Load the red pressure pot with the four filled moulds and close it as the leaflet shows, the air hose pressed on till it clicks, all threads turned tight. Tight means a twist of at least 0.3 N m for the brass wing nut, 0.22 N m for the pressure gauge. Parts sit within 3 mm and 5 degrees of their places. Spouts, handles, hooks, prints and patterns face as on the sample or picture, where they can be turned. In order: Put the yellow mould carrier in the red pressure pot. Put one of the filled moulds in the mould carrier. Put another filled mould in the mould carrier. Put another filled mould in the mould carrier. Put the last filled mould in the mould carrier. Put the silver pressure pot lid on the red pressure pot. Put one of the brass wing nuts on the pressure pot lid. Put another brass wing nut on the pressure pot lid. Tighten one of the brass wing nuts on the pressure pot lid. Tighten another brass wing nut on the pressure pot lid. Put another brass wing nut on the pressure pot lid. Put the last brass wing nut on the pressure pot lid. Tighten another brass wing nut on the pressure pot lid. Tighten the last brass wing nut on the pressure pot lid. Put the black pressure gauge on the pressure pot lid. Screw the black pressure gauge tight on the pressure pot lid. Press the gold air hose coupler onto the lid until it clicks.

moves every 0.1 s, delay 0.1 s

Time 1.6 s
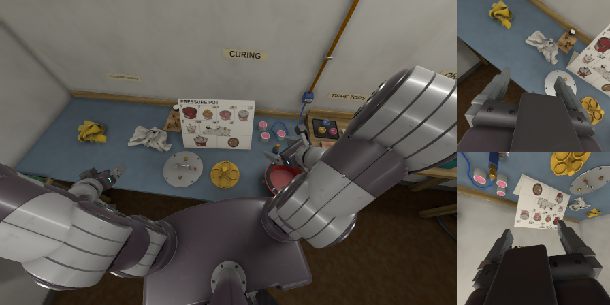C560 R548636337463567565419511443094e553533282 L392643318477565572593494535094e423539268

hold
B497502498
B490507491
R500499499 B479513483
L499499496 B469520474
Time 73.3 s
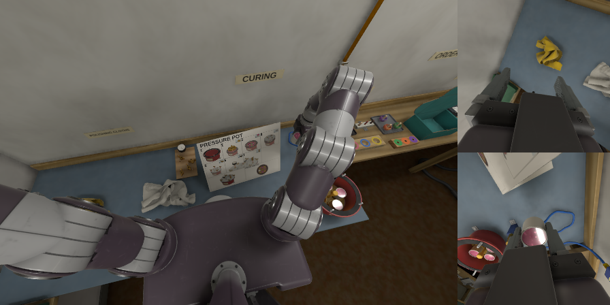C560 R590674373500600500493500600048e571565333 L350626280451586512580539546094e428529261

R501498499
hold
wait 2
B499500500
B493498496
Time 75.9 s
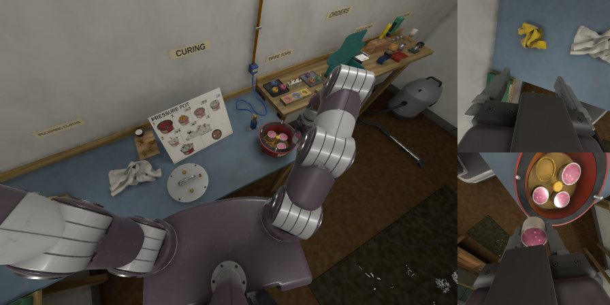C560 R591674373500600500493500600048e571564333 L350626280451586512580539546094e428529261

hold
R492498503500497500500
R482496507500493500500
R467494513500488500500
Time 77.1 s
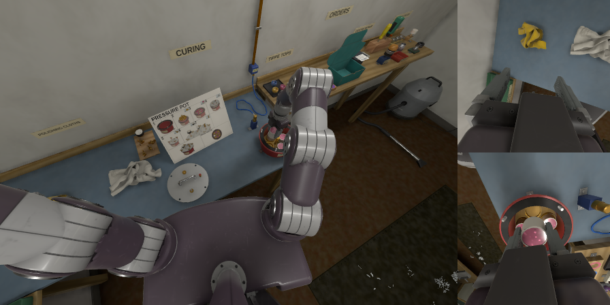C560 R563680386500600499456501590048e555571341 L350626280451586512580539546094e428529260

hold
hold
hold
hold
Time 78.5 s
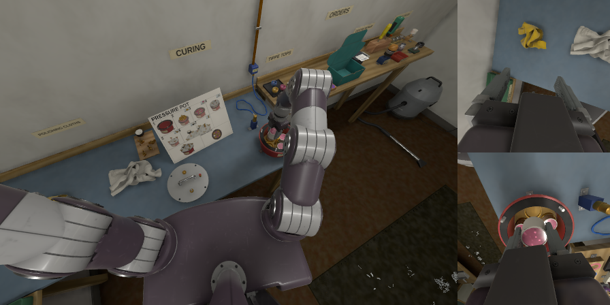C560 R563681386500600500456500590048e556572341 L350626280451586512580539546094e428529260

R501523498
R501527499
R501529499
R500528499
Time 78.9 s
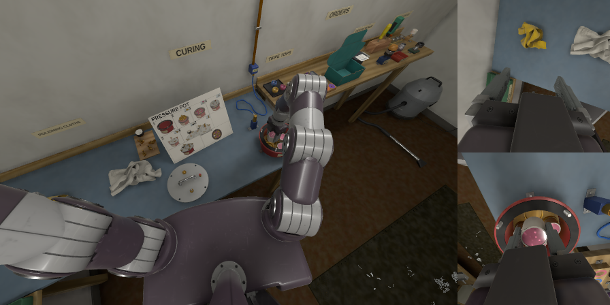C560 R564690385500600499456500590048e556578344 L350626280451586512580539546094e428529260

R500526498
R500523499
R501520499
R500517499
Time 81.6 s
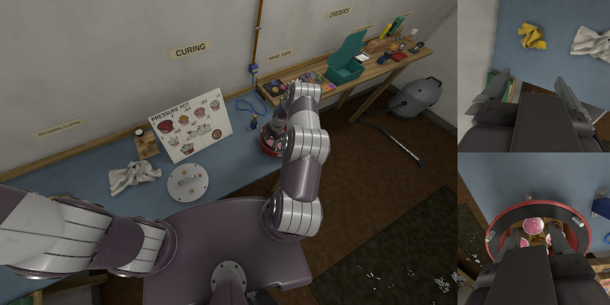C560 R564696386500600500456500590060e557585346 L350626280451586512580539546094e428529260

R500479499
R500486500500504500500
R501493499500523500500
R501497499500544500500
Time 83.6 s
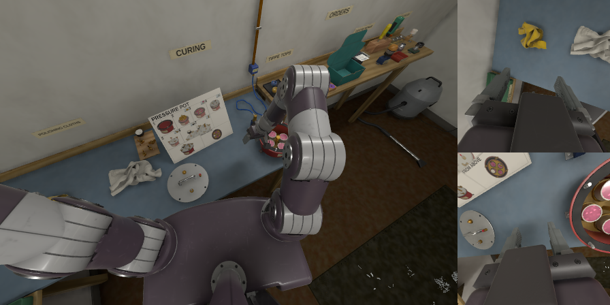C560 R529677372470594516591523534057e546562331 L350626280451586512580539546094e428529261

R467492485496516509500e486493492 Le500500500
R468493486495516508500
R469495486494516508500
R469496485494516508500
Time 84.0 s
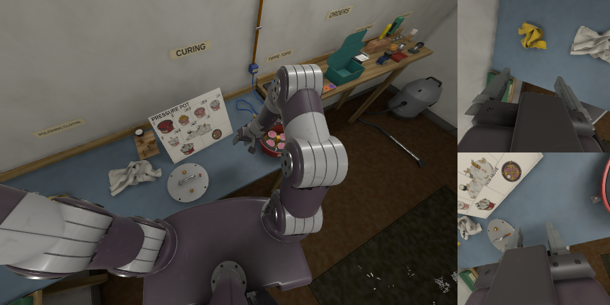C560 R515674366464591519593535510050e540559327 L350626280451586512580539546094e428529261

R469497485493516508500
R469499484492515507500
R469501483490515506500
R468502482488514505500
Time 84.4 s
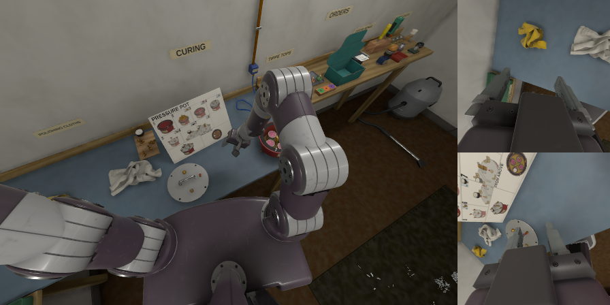C560 R502673361459589518589544484050e533559324 L350626280451586512580539546094e428529261

R466504481486513503500
R465505480484512501500
R465506480484512499500
R466506480485512498500
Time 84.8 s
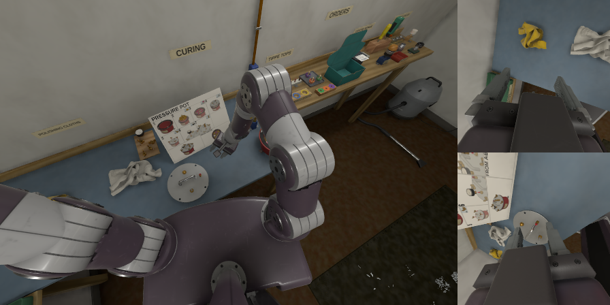C560 R487675353459591507582540458050e523559325 L350626280451586512580539546094e428529261

R467507480486512496500
R467507480487513494500
R467508480490514492500
R468508481492514490500
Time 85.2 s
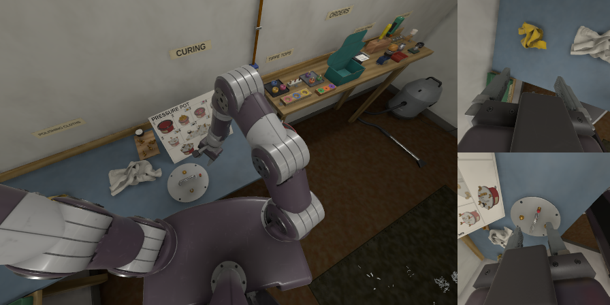C560 R473679345467594496575524438050e509561326 L350626280451586512580539546094e428529261

R467509481494514489500
R467510481496514489500
R467512481499515489500
R469513482501515488500
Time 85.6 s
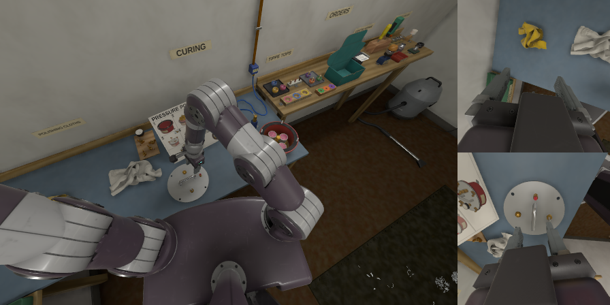C560 R459683337482598493564507423050e495565321 L351626280451586512580539546094e429529261

R472515484502514489500
R476518487503513491500
R484520491503510493500
R492520495502507495500
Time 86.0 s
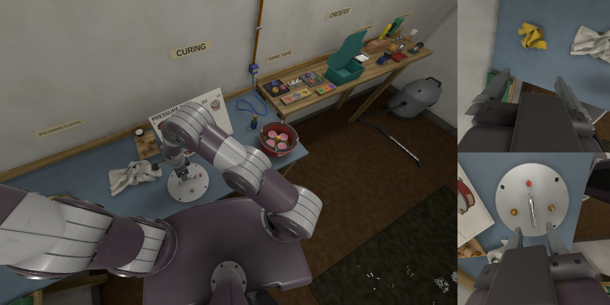C560 R448691331497600498549500413050e483574313 L351626280451586512580539546094e429529261

R498516497
R500511498
R501505499
hold
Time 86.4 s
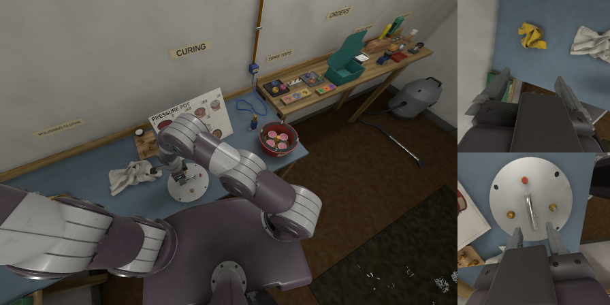C560 R446697330500600499545499411050e478581312 L351626280451586512580539546094e429529261

hold
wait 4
R507500504
R512503507501501500500
R512512507
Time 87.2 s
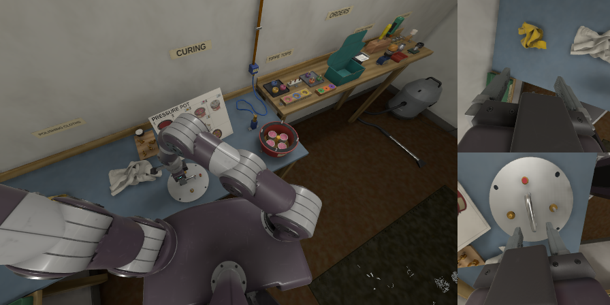C560 R447697331500600500545500411050e479581312 L351626280451586512580539546094e429529261

R507521504
R504525501
R502525499
R501519499
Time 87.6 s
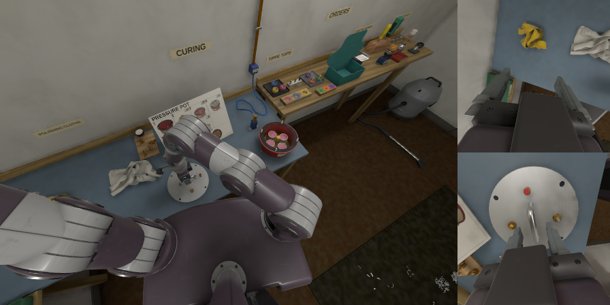C560 R450705333500600500544500410050e478587315 L351626280451586512580539546094e429529261

R501512499
R501505500
hold
hold
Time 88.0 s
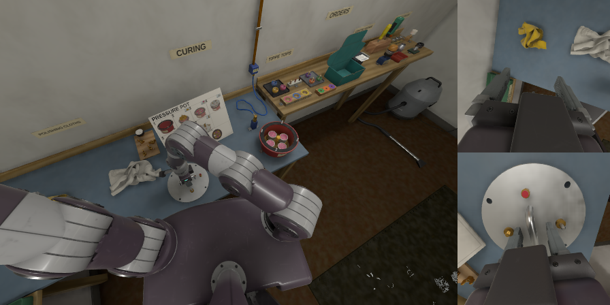C560 R450711333500600500544500410050e477593315 L351626280451586512580539546094e429529261

R501499499500500500460
R501499499500500500460
R501499499500500500460
hold
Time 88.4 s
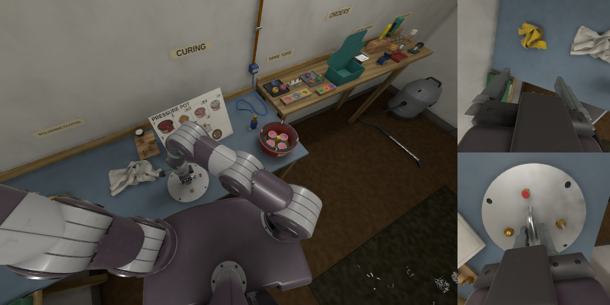C560 R450711333500600500544500410015e477593315 L351626280451586512580539546094e429529261

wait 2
R501491499500499500500
R503481500500498500500
R508466504500492500500
R516454508500487500500
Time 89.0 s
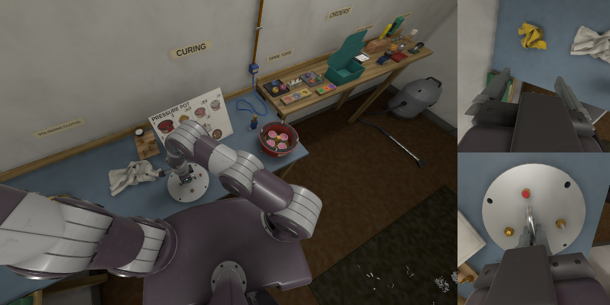C560 R451709333501600500545500411013e478590315 L351626280451587512580539546094e429529260

R527450513500484500500
R535455517500483500500
R541462519500483500500
R544467521500483500500
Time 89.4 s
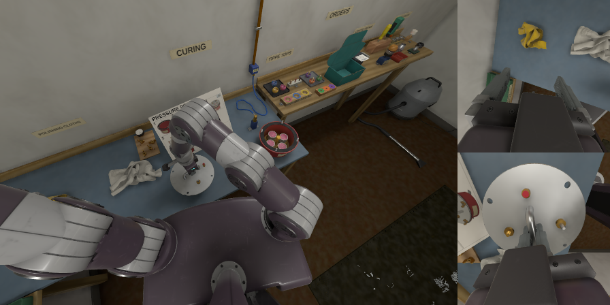C560 R460691338500600500564500423013e487573317 L351626280451586512580539546094e429529261

R545469521500483500500
R546470522500484500500
R547471522500484499500
R547471522500483499500
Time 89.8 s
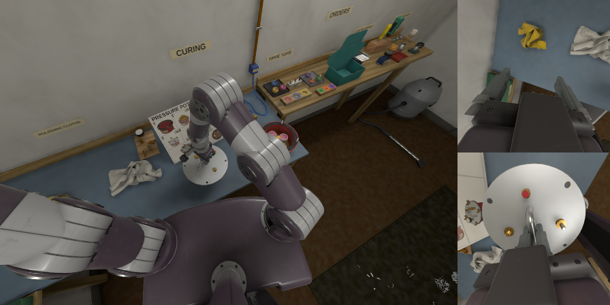C560 R478679346500600500581500441013e500561322 L351626280451587512580539546094e429529260

R546471522501483500500
R546472522501483500500
R548474522500484500500
R549477523500484500500
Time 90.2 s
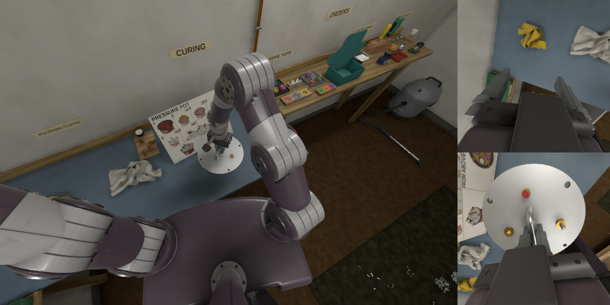C560 R497669355500600500593500464013e515552324 L350626280451587512580539546094e428529260

R551484523500483500500
R552489524501483499500
R553494523501483499500
R552498523501484500500
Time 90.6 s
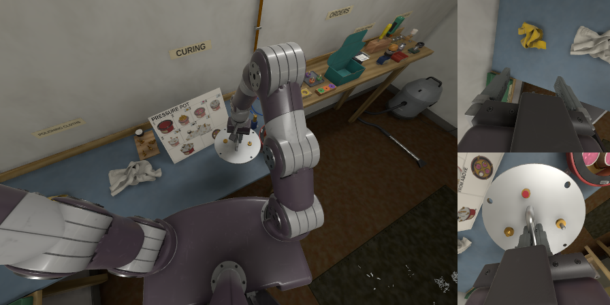C560 R517663364500600499599500489013e528549327 L350626280451586512580539546094e428529260

R553501523500484500500
R553503523500483500500
R552505523501483499500
R551508523501483499500
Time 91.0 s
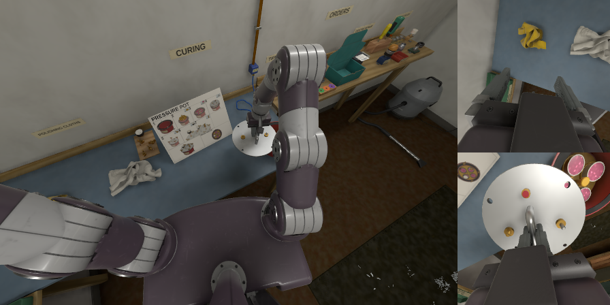C560 R538665374500600499599501514013e541553332 L350626280451586512580539546094e428529260

R548511521501484499500
R543514518501486500500
R532516513501489500500
R521517509500491500500
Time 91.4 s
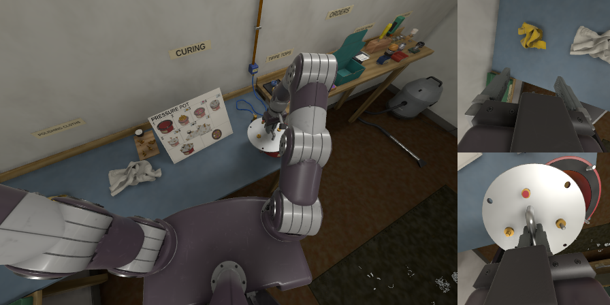C560 R557671382500600499593500537013e552561338 L350626280451586512580539546094e428529260

R510513504500495499500
R504508501501498499500
hold
R500498499
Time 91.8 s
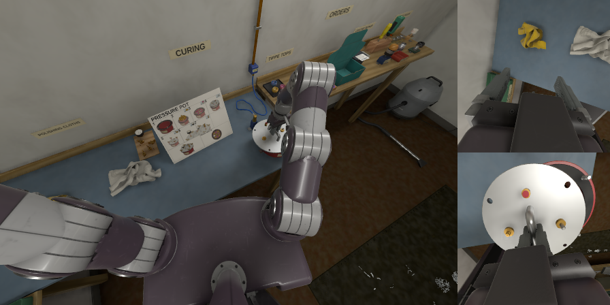C560 R563678385500600499590500545013e555567341 L350626280451586512580539546094e428529260

hold
R500496499
hold
hold
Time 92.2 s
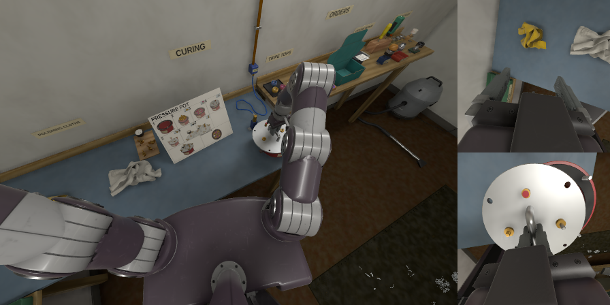C560 R563679385500600500589500545013e555568341 L350626280451586512580539546094e428529260

hold
R499495498
hold
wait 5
R506496502
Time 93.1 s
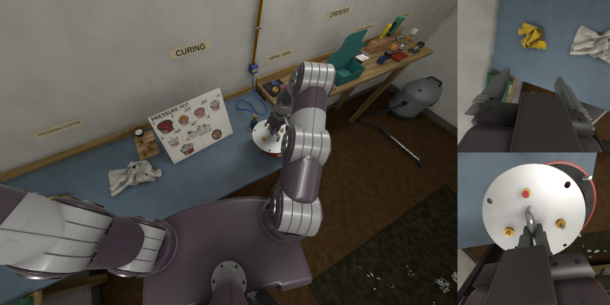C560 R563678385500600500589500545013e555568341 L350626280451586512580539546094e428529260

R513497506
R520498510
R524499512500500501500
R521502511
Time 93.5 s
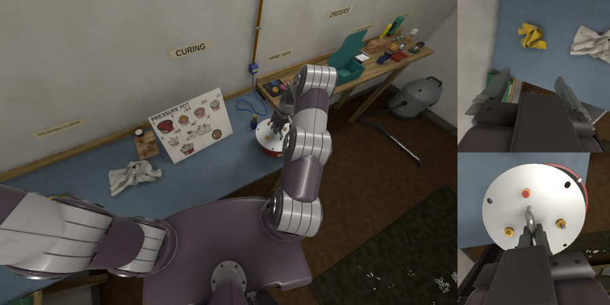C560 R569679388500600499589500545013e558570342 L350626280451586512580539546094e428529260

R515505507
R507506502
R501505500
R499505498
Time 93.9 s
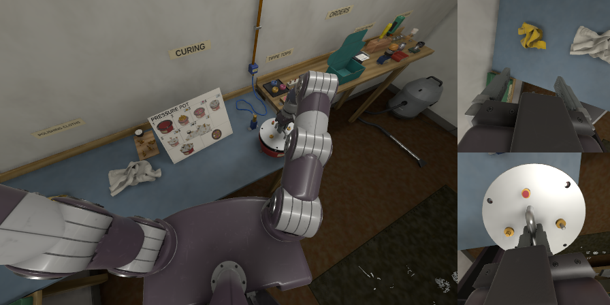C560 R574683391499600499589501545013e562576344 L350626280451586512580539546094e428529260

R499503499
hold
hold
R500496498
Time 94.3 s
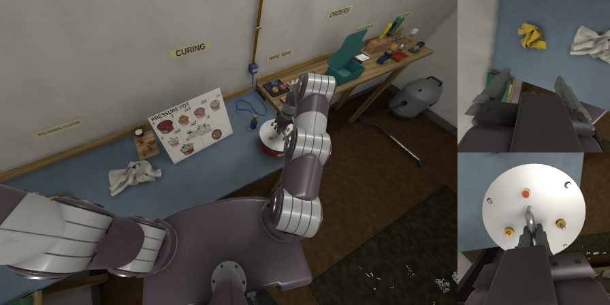C560 R574685391499600499589501545013e562578345 L350626280451586512580539546094e428529260

hold
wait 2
R499498499
R499500499
R500502499
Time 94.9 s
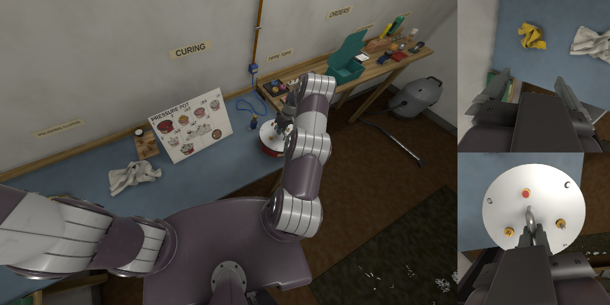C560 R574685391499600499589501545013e562578345 L350626280451586512580539546094e428529260

R500502499
R500502499
R500501499
hold
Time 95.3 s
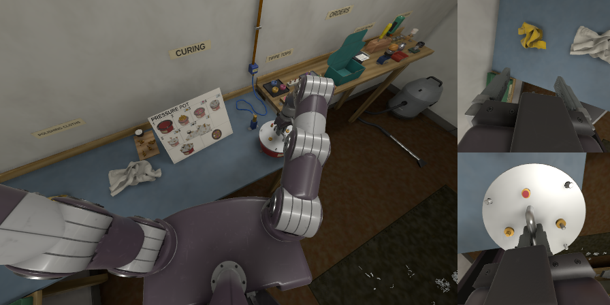C560 R574688391499600500589501545013e563580345 L350626280451586512580539546094e428529260

hold
hold
R500503499500501500537
hold
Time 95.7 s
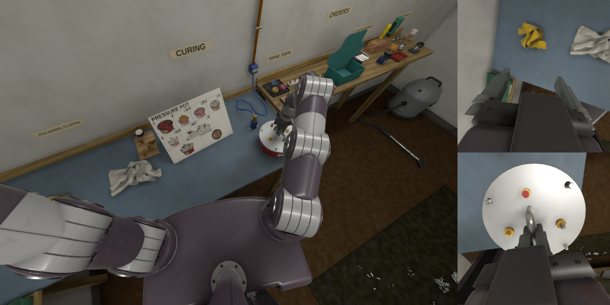C560 R575688391500600500589501545013e563580346 L350626280451586512580539546094e428529261

hold
hold
hold
hold
R500491498 L504499505502499500500
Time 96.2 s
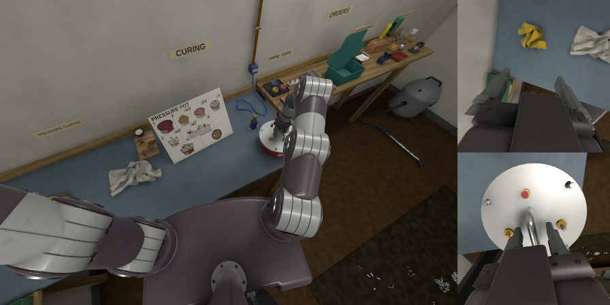C560 R574689391500600499590501544050e563581346 L350626280451586512580539546094e428529260

R500483499 L508498515504498499500
R500473499500501500500 L514497529508496498500
R500469498500504500500 L520496541511494496500
R497471495501509500500 L524496548512493495500
